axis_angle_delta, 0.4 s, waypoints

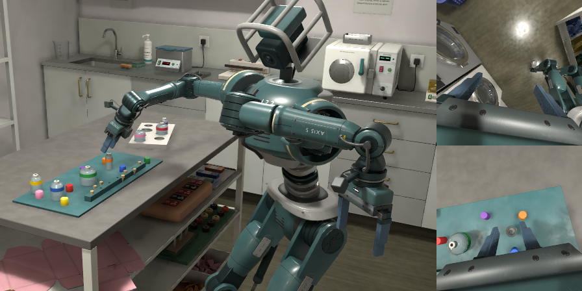R 482 -452 93, 37 -34 -86, -66 -75 1, 44. L 164 571 203, 0 0 -100, 0 -100 0, 110. Base. Camera 817 1320 706, -38 -87 -32, -92 39 4

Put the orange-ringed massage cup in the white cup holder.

right position: 0.0 -0.1 -4.2; rotation: -0.12 0.92 -0.38 0.1
base: 0.0 0.0 0.0
